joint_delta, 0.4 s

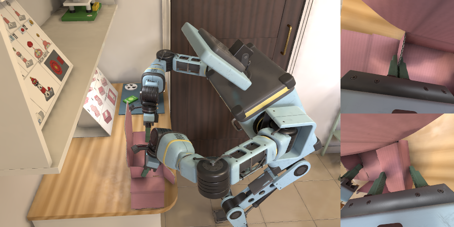R joints 126 39 -96 110 88 -64 80, 519 -89 64, 16 34 -93, -11 -93 -35, 62. L joints 127 30 -103 106 -112 72 -107, 564 98 28, 38 -4 -93, -15 -99 -2, 2. Torso joints 298. Base. Camera 631 908 915, -18 -79 -58, -98 22 0

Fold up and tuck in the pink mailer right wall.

R529431436524361423624491 L500489494493501510496498 T501 B500500500
